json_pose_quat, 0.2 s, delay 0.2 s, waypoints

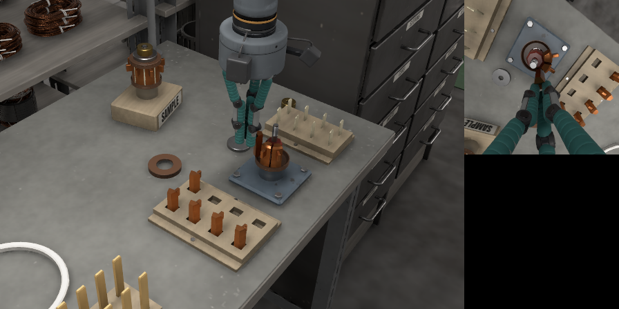R 601 140 98, 0 0 -100, -94 34 0, 6. Camera 247 849 689, 37 -69 -62, -86 -50 4
{"arm": {"position": [0.601, 0.140, 0.098], "rotation": [0.001, 0.573, -0.820, 0.002], "gripper": 0.006}}

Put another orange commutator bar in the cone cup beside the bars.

{"arm": {"position": [0.595, 0.135, 0.088], "rotation": [0.002, 0.571, -0.821, 0.002], "gripper": 0.000}}
